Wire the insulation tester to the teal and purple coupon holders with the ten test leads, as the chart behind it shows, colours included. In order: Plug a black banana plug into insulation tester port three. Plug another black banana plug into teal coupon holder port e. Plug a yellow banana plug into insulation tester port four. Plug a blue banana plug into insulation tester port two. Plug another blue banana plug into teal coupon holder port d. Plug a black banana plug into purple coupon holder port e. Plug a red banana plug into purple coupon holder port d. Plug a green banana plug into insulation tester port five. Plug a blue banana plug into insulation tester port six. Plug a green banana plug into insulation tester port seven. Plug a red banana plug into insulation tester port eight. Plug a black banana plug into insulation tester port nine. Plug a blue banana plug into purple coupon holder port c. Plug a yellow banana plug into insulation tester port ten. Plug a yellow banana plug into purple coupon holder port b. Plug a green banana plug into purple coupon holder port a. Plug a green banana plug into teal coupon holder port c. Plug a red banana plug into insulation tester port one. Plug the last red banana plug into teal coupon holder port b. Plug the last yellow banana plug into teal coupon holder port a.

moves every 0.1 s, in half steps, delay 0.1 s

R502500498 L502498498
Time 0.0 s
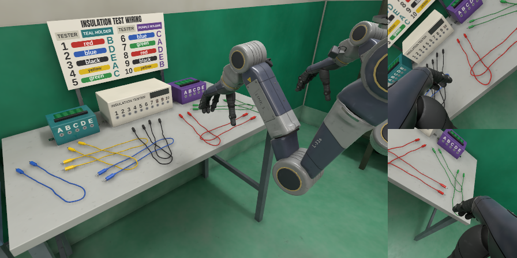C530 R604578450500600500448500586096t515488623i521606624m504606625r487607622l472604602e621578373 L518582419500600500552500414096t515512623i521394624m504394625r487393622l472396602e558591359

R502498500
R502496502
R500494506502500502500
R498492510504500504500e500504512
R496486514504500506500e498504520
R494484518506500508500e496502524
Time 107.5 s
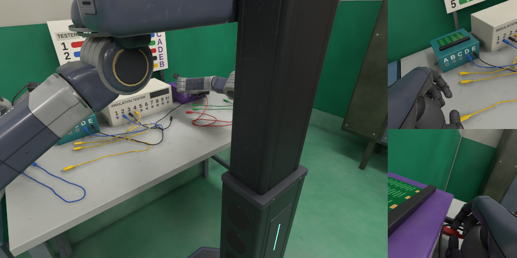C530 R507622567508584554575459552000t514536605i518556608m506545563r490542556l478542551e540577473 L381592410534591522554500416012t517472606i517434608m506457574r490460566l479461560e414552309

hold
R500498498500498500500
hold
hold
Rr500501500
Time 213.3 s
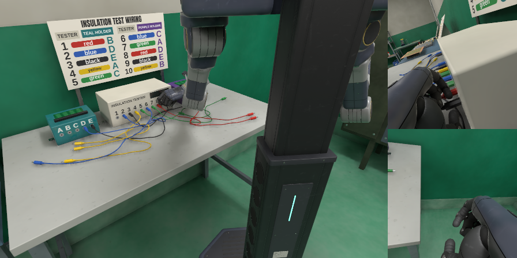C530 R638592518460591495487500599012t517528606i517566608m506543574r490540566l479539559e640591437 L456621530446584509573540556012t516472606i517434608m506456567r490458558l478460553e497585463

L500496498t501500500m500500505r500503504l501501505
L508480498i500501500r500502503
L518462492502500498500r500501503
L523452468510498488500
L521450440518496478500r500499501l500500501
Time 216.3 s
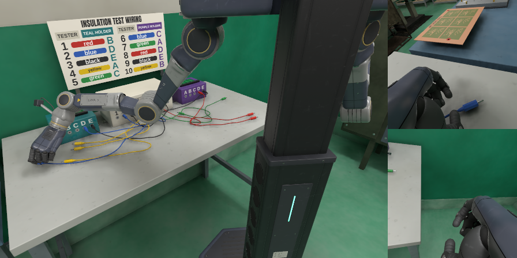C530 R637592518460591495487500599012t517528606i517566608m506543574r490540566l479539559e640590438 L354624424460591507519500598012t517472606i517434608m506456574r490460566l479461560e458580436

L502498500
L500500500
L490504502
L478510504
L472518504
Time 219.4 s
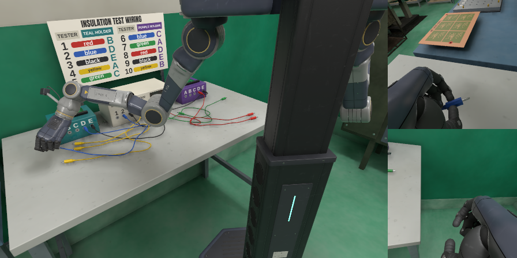C530 R637592518460591495487500599012t517528606i517566608m506543574r490540566l479539559e640590438 L361615428461591511524498597000t518465606i519444607m507456565r491460558l479460553e466585436

L619452532506516498500t503480487i504519486
L617460542506516498500t503479487r499499499l500499499
L613472554504516496500t503478487i504521486r500499499l500499499
L609484566504514496500r500498499
L605494576506514496500
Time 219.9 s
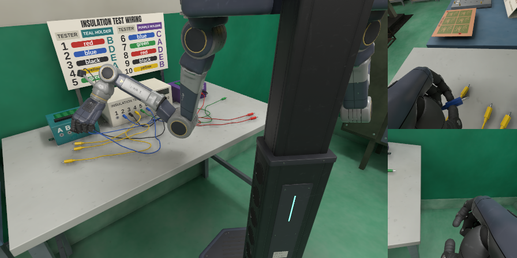C530 R637592518460591495487500599012t517528606i517566608m506543574r490540566l479539559e640590438 L395602440465591522539493592000t518465606i519444607m507455563r490458556l478459551e487595432

L599504584506514496500
L595508588506512496500
L593510590506512496500
L593512590504512496500
L593512590504512496500
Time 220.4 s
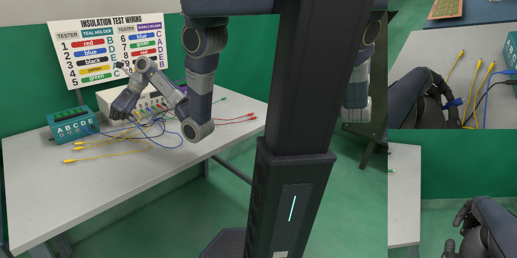C530 R637592518460591495487500599012t517528606i517566608m506543574r490540566l479539559e640590438 L423603463470590531550488586000t518465606i519444608m507455563r490457556l478458551e499597427

L592512593506514496500
L592512593506514496500
L587510585504512496500
L579508577504510496500
L573508573504510496500e509496538
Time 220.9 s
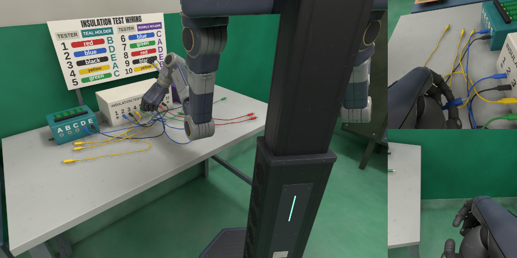C530 R637592518460591495487500599012t517528606i517566608m506543574r490540566l479539559e640590437 L448606488476590537559483579000t518465606i519444608m507455563r490457556l478458551e499597430

L579510579504512496500e525494548
L589510587506514496500t503480488i504519487e529490552
L593510590506512496500t502484491i503515490m500499499r500500499e523486556
L593510590504512494500t502485492i503514491
L591510589504514494500t503483490i504516489
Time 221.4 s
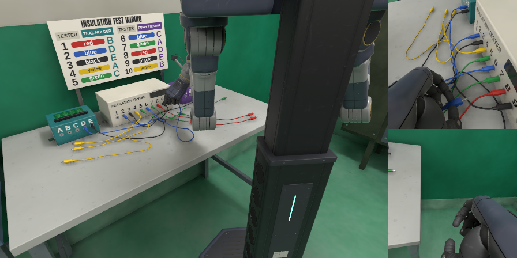C530 R637592518460591495487500599012t517528606i517566608m506543574r490540566l479539559e640591438 L472609512483589543567478571000t518465606i519444608m507455563r490457556l478458551e504595442

L591508589506514496500t503481488i504518487
L591508589504514496500t503479487i504520486
L589510589504512494500t503478486i505520485
L581514589504512494500r500500501
L565520583504512496500
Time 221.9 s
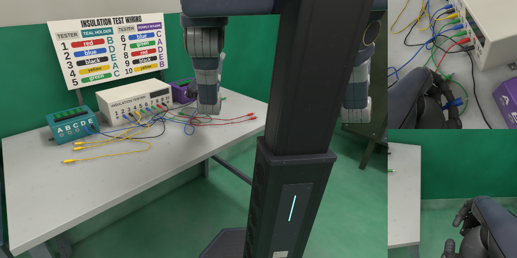C530 R637592518460591495487500599012t517528606i517566608m506543574r490540566l479539559e640591437 L495611535491588546573474563001t518465606i519444608m507454562r490457555l478458550e511587459

L529532570504508496500
R498498498 L495538554
L477536538
L476528524
L484514510
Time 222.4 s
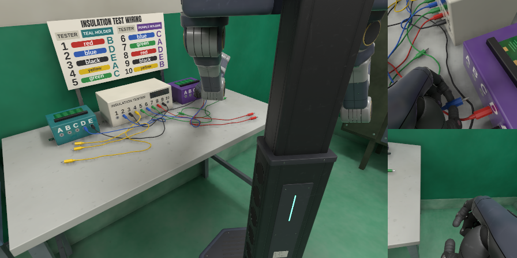C530 R638592518460591495487500599012t517528606i517566608m506543574r490540566l479539559e640591437 L506619555497588548576471558001t518465606i519444608m507454562r490457556l478458551e515578471

Lt503480488i504519487r500500499
Lt502484491i503515490r500499499
Lt502489494i502511493m500500499r499499498l500499499
Lt502490495i502510494r499499499
Lm500501500
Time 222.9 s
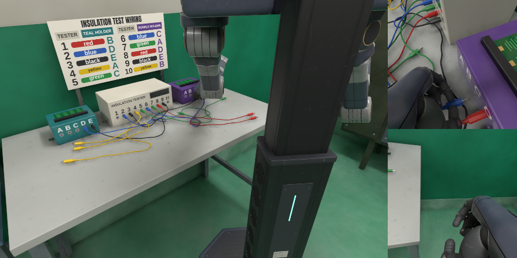C530 R638592518460591495487500599012t517528606i517566608m506543574r490540566l479539559e640591437 L504622557497587549576471557001t518465606i521444608m507454562r490456555l478458550e515577472

Lt502489494i497510493r500500501l501501501
L496498498
hold
Lt503489495i502510495m500500501
hold
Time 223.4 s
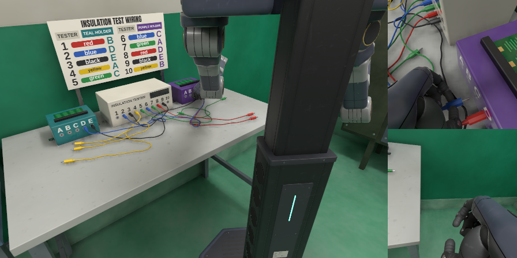C530 R638592518460591495487500599012t517528606i517566608m506543574r490540566l479539559e640591437 L503622557497587549576471557001t518466606i519444608m507455562r490456556l478458551e514577472

hold
L496500500
L490502506
L488500508
L488498508
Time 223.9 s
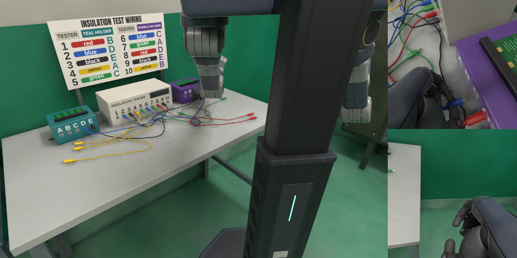C530 R638592518460591495487500599012t517528606i517566608m506543574r490540566l479539559e640591438 L502623558497587549576471557001t519466606i519444608m507455563r490456556l478458551e514577472

L490496508
L490494510
L492496508t502488494i503511493
Lt502486492i503513491
Lt503483491i504515490
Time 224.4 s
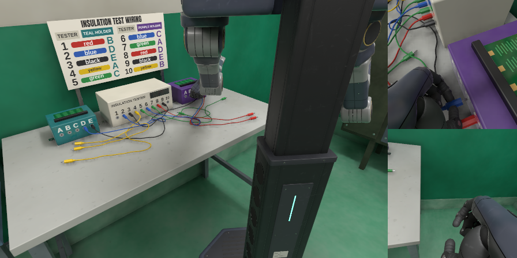C530 R638592518460591495487500599012t517528606i517566608m506543574r490540566l479539559e640591437 L501622560497587548576471557001t518465606i518444608m507455563r490456556l478458551e514575475

Lt503481489i504517488
Lt504479487i505519486
Lt503477486i505521485
hold
L496496502500498500500
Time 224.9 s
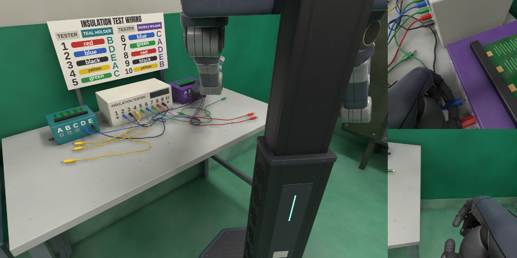C530 R638592518460591495487500599012t517528606i517566608m506543574r490540566l479539559e640591438 L500622561497587549576471558001t518465606i519444608m507455563r490456556l478458551e514574475

L494494506500494500500
L492494510500492500500
L490494514502494500500
L488494516502496500500
L486494516
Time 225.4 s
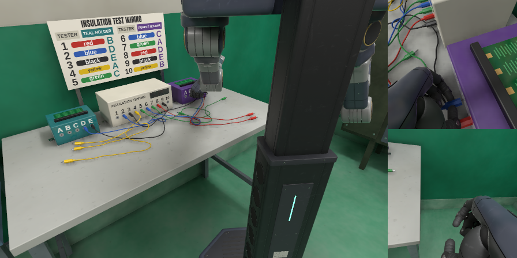C530 R638592518460591495487500599012t517528606i517566608m506543574r490540566l479539559e640591438 L500622562495588548574471561000t516464606i518444608m507455563r490456556l478458551e514572478

L486494516
L488494514
hold
hold
L492496508502502500500
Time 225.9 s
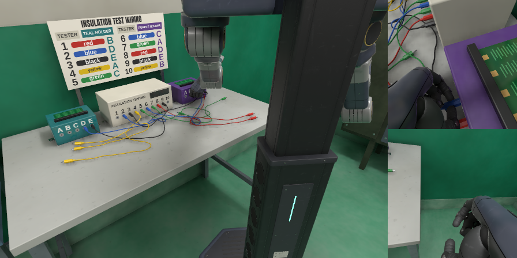C530 R638592518460591495487500599012t517528606i517566608m506543574r490540566l479539559e640590438 L499622563494588547573471562000t515464606i518443609m507455563r490456556l478458551e514569479

L496496502502504500500
L500498496502506500500
L502498492502506500500
L502498492500504500500
Lt504479487i505520486
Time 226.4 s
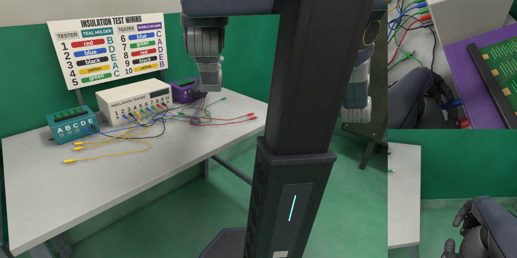C530 R637592519460591494487500599012t517528606i517566608m506543574r490540566l479539559e640590438 L499622563496587549575471559000t516464606i518444608m507455563r490456556l478458551e514572477

L502498494500502500500t503483490i504517489m500499499r500500499l500499499
Lt503485491i504516490
Lt503482489i504518488
Lt502485491i503515490m500501501r500501501l500501501
Lt501494496i501505495m500502506l501502504
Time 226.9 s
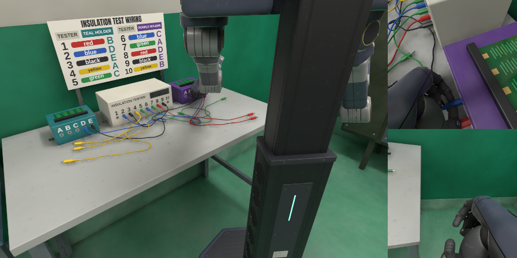C530 R637592518460591494487500599012t517528606i517566608m506543574r490540566l479539559e640591438 L499622562496587548576471558001t517465606i518444609m507454562r490456555l478457550e513573476

Lt500504500i499494499m500500508r500502505l501503507
Lt500507501i498491499m500501510r500502509l501502505
Lt500508502i499490500m500500508r500502508
Lt500505500i499494500m500501504l500500502
Li500498500r500500502
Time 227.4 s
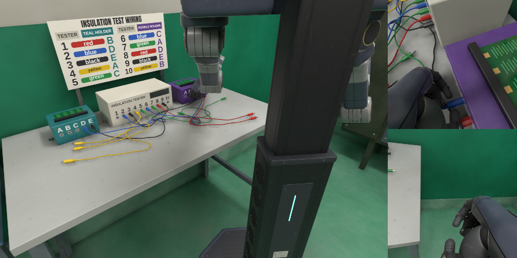C530 R638592518460591495487500599012t517528606i517566608m506543574r490540566l479539559e640591437 L500621562496587548576471558011t517472607i517434608m507456574r490460564l478461556e514573476

L498500498i500501500r500500501
L498488494r500500501l501500502
L498470484500500502500
L503452464496498508500
L513444436488496514500t500499500
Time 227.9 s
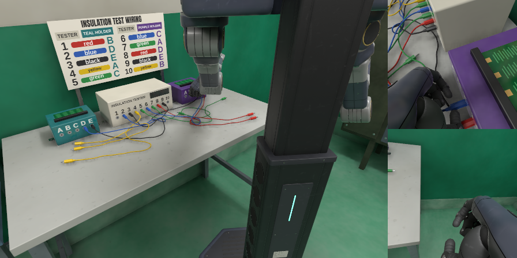C530 R638592518460591494487500599012t517528606i517566608m506543574r490540566l479539559e640591437 L500617560495588548576472559012t517473606i517434608m507457574r490460566l479461559e514574475

L491456420486488516500
L443480415490478510500
L409498413494472506500
L397504414496470504500
L397504416496470502500e477530458
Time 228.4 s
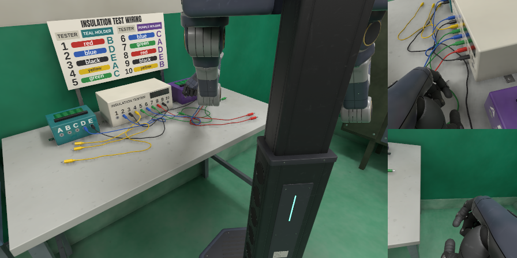C530 R638592518460591495487500599012t517528606i517566608m506543574r490540566l479539559e640591438 L487610538479590538567485573011t518472606i517434608m507457574r490460566l479461559e511583466

L399502416496472502500e493524462
L401502416496472504500e499518468
L401502416494470504500e494514474
L399502416494470502500e484512480
L397500416496470502500
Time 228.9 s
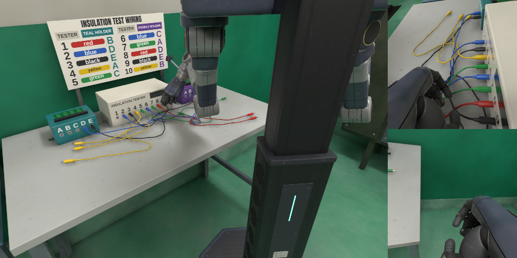C530 R638592518460591495487500599012t517528606i517566608m506543574r490540566l479539559e640590437 L462611517470591529548488587011t518472606i517434608m507457574r490460566l479461559e507589456

L399500416496470504500
L401500418496472504500
L401500418496472502500
L401500418496470500500
L401502418496472502500
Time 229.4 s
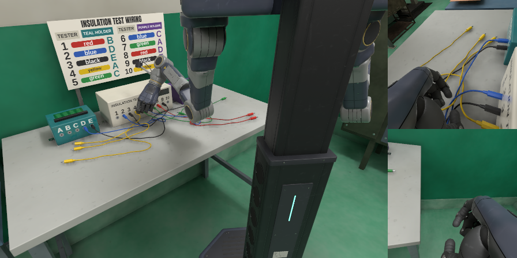C530 R637592518460591495487500599012t517528606i517566608m506543574r490540566l479539559e640591438 L431611491462591515519492598011t518472606i517434608m507457574r490460566l479461559e500591452

L401506418494472502500
L401508418496472502500
L401512418496472500500
L403514418496472500500
L403514420496472502500
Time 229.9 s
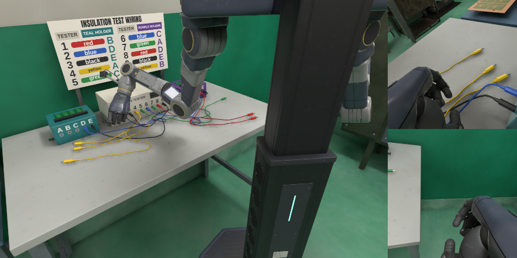C530 R637592518460591495487500599012t517528606i517566608m506543574r490540566l479539559e640591438 L404614468460592500492497600011t518472606i517434608m507457574r490460566l479461559e488587456

L405520424496472502500
L411528427496476500500
L437536447498482500500
L472542474
L494532494500498502500
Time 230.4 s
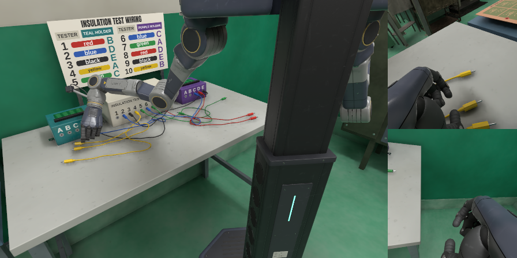C530 R637592518460591495487500599012t517528606i517566608m506543574r490540566l479539559e640591438 L383620450462592489471500596011t518472606i517434608m507457574r490460566l479461559e468578457

L500514500
hold
hold
hold
hold
hold
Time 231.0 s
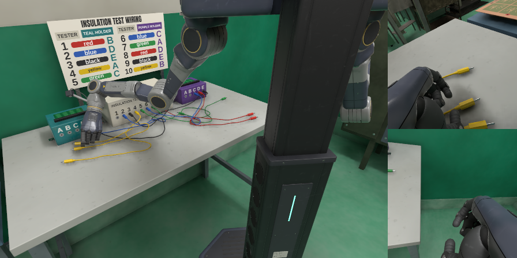C530 R637592518460591495487500599012t517528606i517566608m506543574r490540566l479539559e640591438 L382625450461591488471500596011t518472606i517434608m507457574r490460566l479461559e467577456

L504498500
hold
hold
hold
L490506492
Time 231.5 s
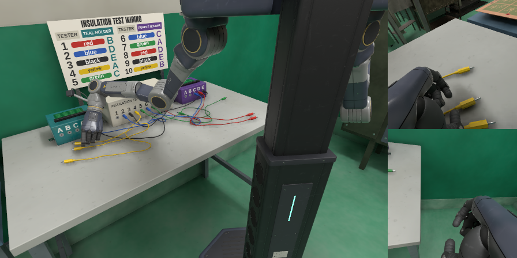C530 R637592518460591495487500599012t517528606i517566608m506543574r490540566l479539559e640591438 L382625450461591488471500596011t518472606i517434608m507457574r490460566l479461559e467578457

L480514486
L478520486500498500500
L482524488
L490522494
L498518498
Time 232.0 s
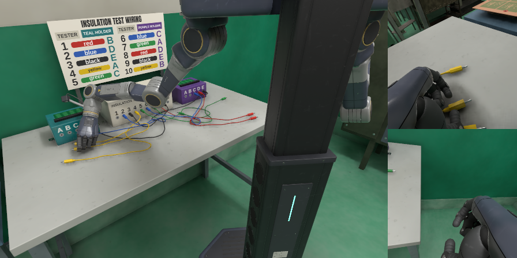C530 R637592518460591495487500599012t517528606i517566608m506543574r490540566l479539559e640591438 L377629447461591488470500595011t518472606i517434608m507457574r490460566l479461559e462575455

L504518498
hold
Lt498501501
Lt497501501
L502516498t498497501i501504500
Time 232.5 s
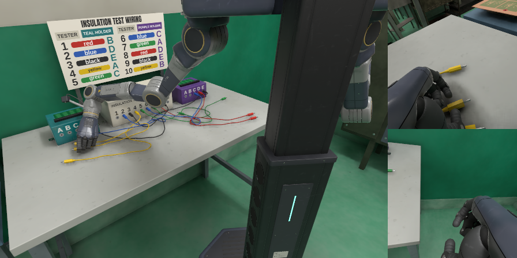C530 R638592518460591495487500599012t517528606i517566608m506543574r490540566l479539559e640590438 L377630447460591489470499595011t519471606i517434608m507457574r490460566l479461559e462574455

Lt498495500i500505500
Li500505500
Li500505500
L502516498i501505500
Lt498498500i501505500
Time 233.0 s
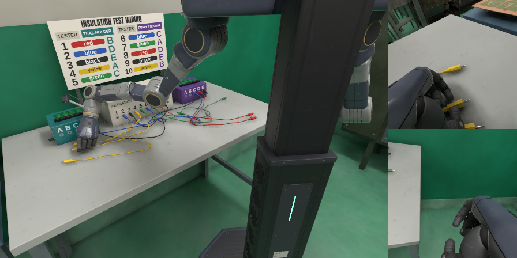C530 R638592518460591495487500599012t517528606i517566608m506543574r490540566l479539559e640591438 L377630447460591489470498595003t520467606i518441608m507457574r490460566l479461559e462575455

Lt498497501i501505500
Lt498501501i500501500
Lt498493496i501508495m500500499r500500499l500500499
Lt500484490i503515489m500500497r500500497l500500497
L504510498t501478486i505520485
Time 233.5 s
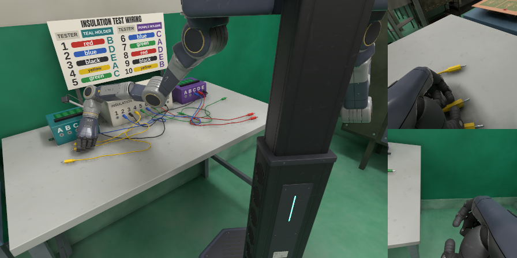C530 R638592518460591495487500599012t517528606i517566608m506543574r490540566l479539559e640591438 L377630447460591489470499595002t520467606i518443608m507457573r490460566l479461559e462574455

L502496498m500500497r500500497
L504478502496502498500t500477485i505522484m500500497r500500497l501499498
L520448514496506498500t500478487i505520486m500500497l501499498
L542430527494514498500t499482489i504516489m500500497r500500497l501499498
L571438547490524498500t499486492i503512492m500500497r500500497l500500498
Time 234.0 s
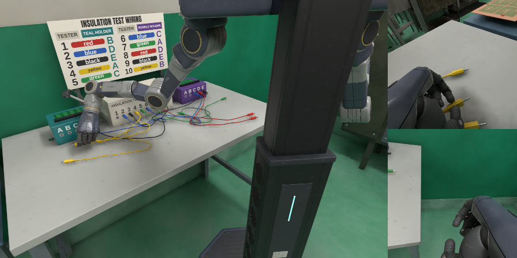C530 R637592518460592495487500599012t517528606i517566608m506543574r490540566l479539559e640591438 L380623450461591488473501596001t520466608i518444608m507456568r490460561l479460555e465576456

L593456564488534498500t499484490i503514491m500500497l500500498
L601468574488538498500t499482488i503516489m500500497r500499497l500500498
L601474574486538500500t500480487i504517488m500500497l500499498
L601480574486536500500t500478485i504519486m500499498
L603486574486536500500t501476483i504521484r500499499
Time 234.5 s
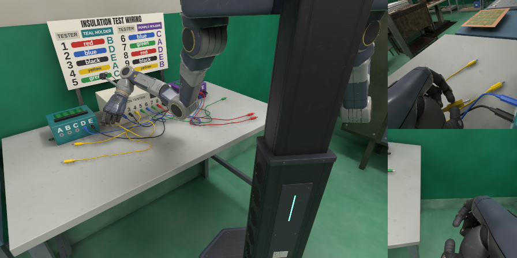C530 R637592518460591494487500599012t517528606i517566608m506543574r490540566l479539559e640591438 L405612468458590491506513599001t519466608i519444608m507456564r490459557l478459552e486588455

L605492576488538500500
L605498576488540502500r499499499
L603500576488538504500r499499499
L601502576488538504500
L601502576488538504500
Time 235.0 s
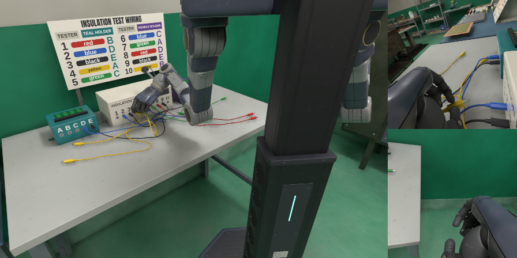C530 R637592518460591495487500599012t517528606i517566608m506543574r490540566l479539559e640591438 L433611490453588496539525589002t519467608i519444608m507456563r490458556l478459551e499593449

L603504574488538504500
L601504576490538506500
L599506576490538508500t501475481i504520486r500499500
L593512576492536508500
L577518575494532506500
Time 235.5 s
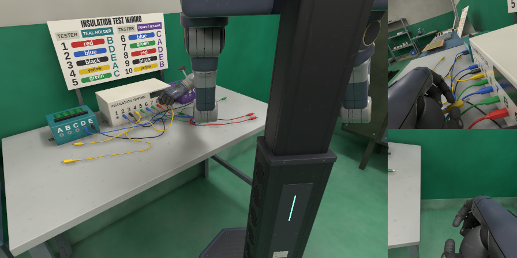C530 R638592518460591495487500599012t517528606i517566608m506543574r490540566l479539559e640591438 L461612512447585505566537566002t519467609i519445607m507456563r490457556l478459551e506592450

L539530563496522504500
L501538552498512500500t502475479i504518488
L483538538
L478530524
L486516512
